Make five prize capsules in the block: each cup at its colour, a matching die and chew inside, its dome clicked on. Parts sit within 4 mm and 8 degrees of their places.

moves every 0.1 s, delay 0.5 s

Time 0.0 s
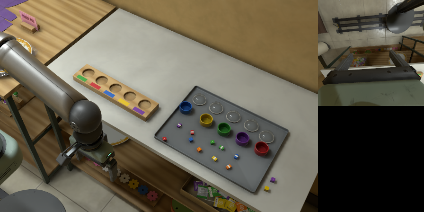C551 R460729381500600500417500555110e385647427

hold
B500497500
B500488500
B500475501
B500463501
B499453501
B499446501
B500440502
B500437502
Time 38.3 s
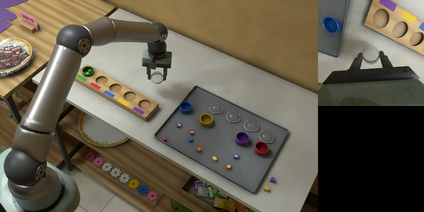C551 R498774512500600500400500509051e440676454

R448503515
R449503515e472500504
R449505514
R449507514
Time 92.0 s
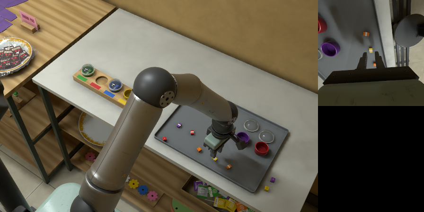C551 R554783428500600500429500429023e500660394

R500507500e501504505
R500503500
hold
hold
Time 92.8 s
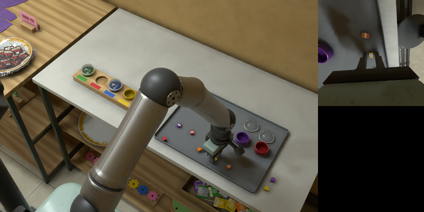C551 R554793428500600500430500428023e504665399

hold
hold
R500494500500500500504
R498488502
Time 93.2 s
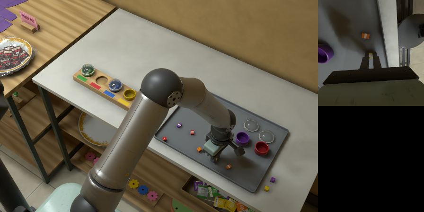C551 R555793428500600500430500429011e504665398

R489485509
R479485518500499500500
R470486526499498500500
R465488531500498500500
R462489534500498500500
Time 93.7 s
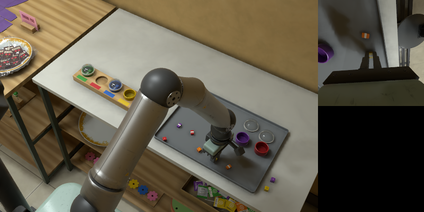C551 R554792428500600500430500428011e504664398

R462490533500498500500
R463491534500498500500e477498511
R463492534500498501500e477500511
R462493533500498501500e479501510
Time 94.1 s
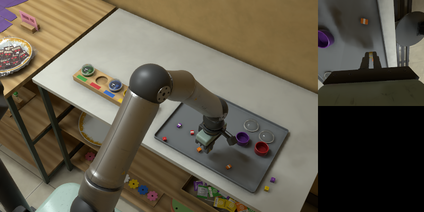C551 R544785437500600500431500427011e494660399

R462494533500498500500
R462494533500498500500
R462495534500498500500
R462495534500498500500
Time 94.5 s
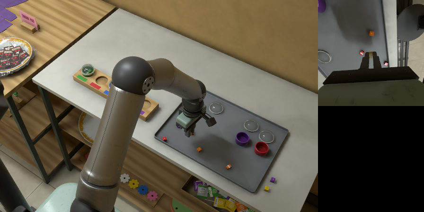C551 R528780452500600500434500425011e484659403

R462496534501497500500
R462497534
R462498534500498500500
R462500534500498500500
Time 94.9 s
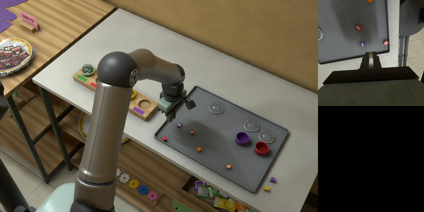C551 R513778465500600500436500424011e477659407

R463502533500498500500e482514518
R466504530500498500500e483515518
R470507526501498500500e486515515
R480510518501498501500
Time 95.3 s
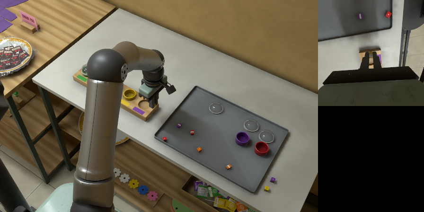C551 R496776480500600500438500421011e470662412

R489510510
R496506504
R499502501
hold
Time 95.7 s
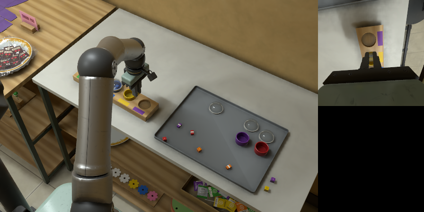C551 R480776494500600499441500419011e463669420

hold
hold
R500507499
R500514499500500499500
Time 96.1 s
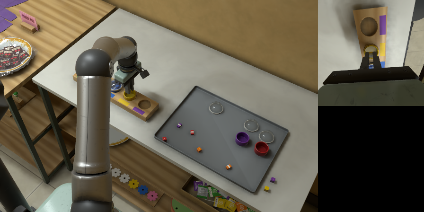C551 R474780499500600500442500418011e460673424

R500518499
R500516500
R500511500
R500505500500500500510
R500501500500500500503
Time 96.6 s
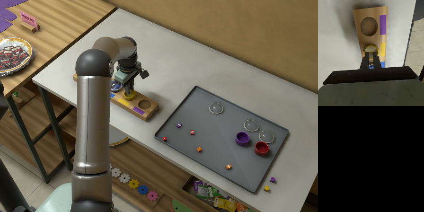C551 R474782499500600500442500418011e460674425

hold
R499500499
R499500498
R499500499
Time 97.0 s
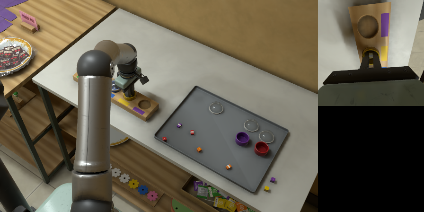C551 R474788499500600500442500418011e460676427

hold
hold
hold
R500496500
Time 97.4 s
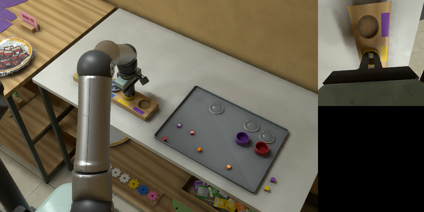C551 R473789499500600500442500418014e460676427

R500490501
R501484501
R503481498
R512483490500503500500
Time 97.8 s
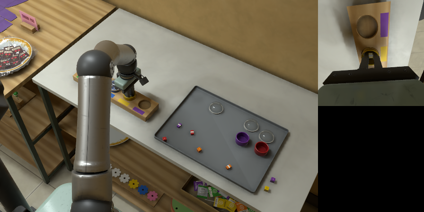C551 R473789499500600500442500418014e460676427

R523488480500506500500
R533493472500509500500
R538495468500512500500
R541496466499513500500e512486485
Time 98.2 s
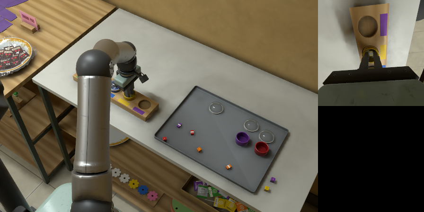C551 R473785499500600500442500418014e460675425

R541498466499512500511e512488486
R540498467500512500500e514490486
R540499466500512500500e515491486
R540499466500512500500e515492487
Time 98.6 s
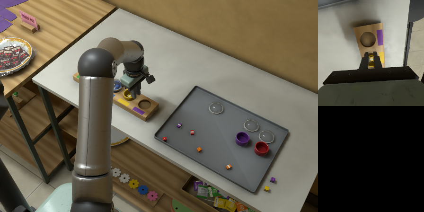C551 R483779491501600500436501424014e464668419

R540499466500512500500
R540499466500512500500
R540500467499513500500
R540500466499513500500
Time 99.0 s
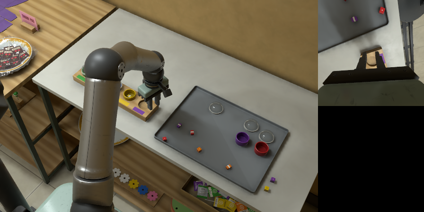C551 R501778476500600500422500437025e470662412

R540500466500512500500
R541500466500512500500
R541501467500512500500e516502494
R540501467500512500500
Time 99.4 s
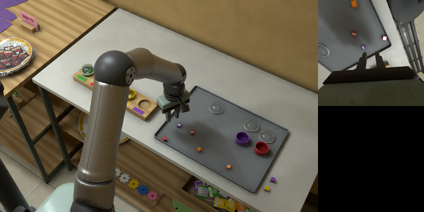C551 R518777461500600500412500453025e477659407

R540501466500512500500
R540501466500512500500
R540502466500513500500
R540502466500513499500
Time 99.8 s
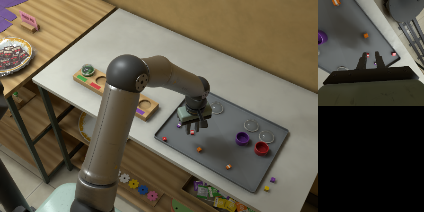C551 R538777444500600500404500473025e487659402

R540502466499512499500
R540502466500512500500
R540503466500512500500e524512496
R540503466500512500500e524514497
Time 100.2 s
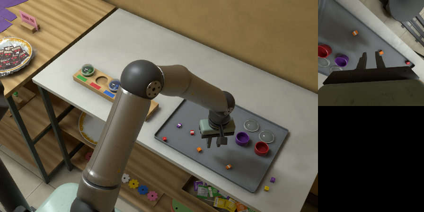C551 R556778430500600500400500491025e496661398

R539504468500512500500
R537505469500512500500
R531506474500512499500
R522506481500510499500
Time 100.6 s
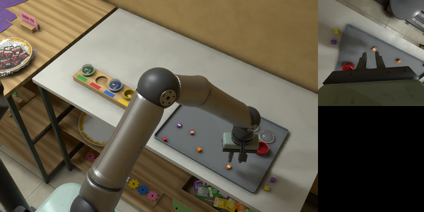C551 R572779416500600500400500508025e504663396

R514506488500508500500
R507504495
hold
R500500500
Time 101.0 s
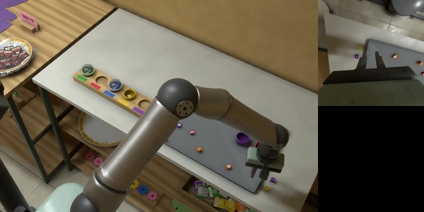C551 R589780402499600500404499526025e515670394

hold
R500501500
R500508500
R500515500500499500500
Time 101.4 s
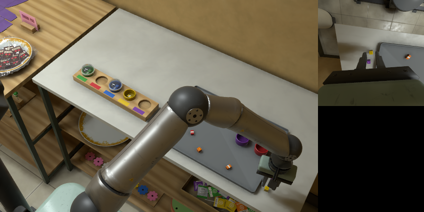C551 R596783396500600500407500537025e521674392

R500518500
R499517500500499500500
R500512500
R500507500
hold
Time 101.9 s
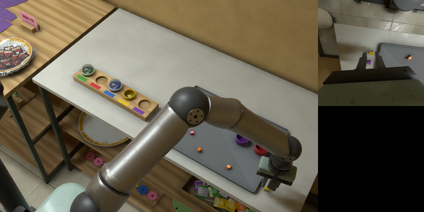C551 R596785396500600500407500537025e521675393

hold
R500500500500500499482
hold
R500500501500500500500
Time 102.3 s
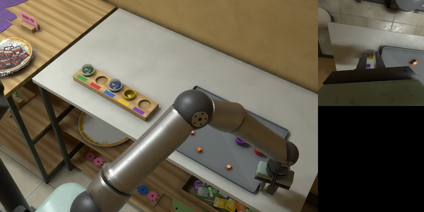C551 R596791396500600500407500536025e524678393

hold
R500500500
hold
hold
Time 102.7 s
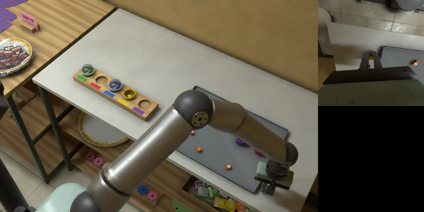C551 R596792396501600500407501536013e524678393

hold
R500494500500500500504
R499487501
R493478506500501500500
R484474513
R474474522500501500500e471480510
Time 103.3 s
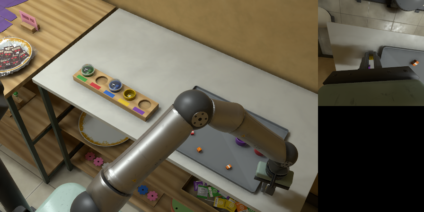C551 R596792396500600500407500536013e524678393

R466479529500502500500e467480513
R461484534499503501500
R459488534
R459491534500502500500
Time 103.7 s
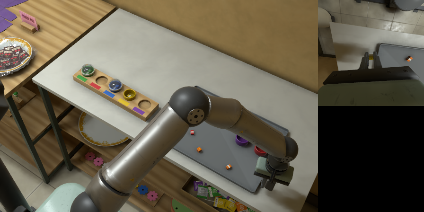C551 R592783399500600500407500537013e518673393

R459493534500503500500
R459495535
R459496535500502501500
R459496535500502500500
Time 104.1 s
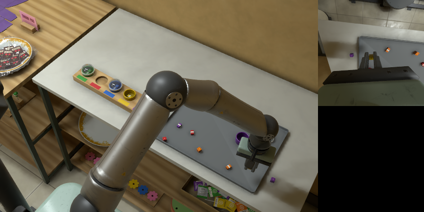C551 R578776411500600500408500540013e507666397

R459497535500502500500e472496509
R458498535500502501500e473498509
R458498535500502501500e475498508
R459499535500503500500e476499508
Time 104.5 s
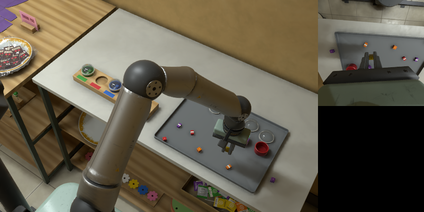C551 R558773428500600499410500543013e491660401

R459500535e477501508
R459501535501502500500e478503508
R459501535501502500500e478504509
R459501535500502500500
